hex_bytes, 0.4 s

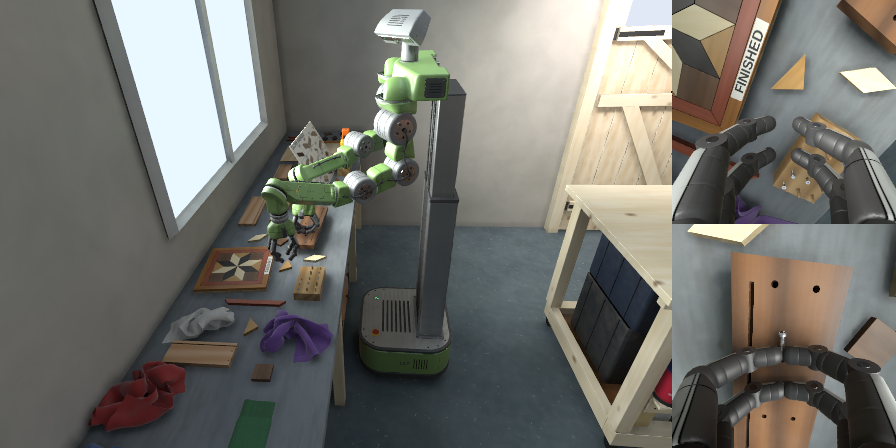R -162 864 1392, 0 100 0, -100 0 2, 0, tips 19 -8 130, 18 6 130, -18 6 130, -18 -6 130. L -220 811 1152, 0 100 0, 92 0 39, 15, tips 18 16 146, 18 -16 146, -18 -16 147, -18 15 147. Base. Camera 1729, -2 51 86, 100 5 0

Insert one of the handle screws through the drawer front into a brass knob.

801802704800800800FFF800800800800800800800800800800800800800800800800800800E02800800800800800800800800800800800800800800800
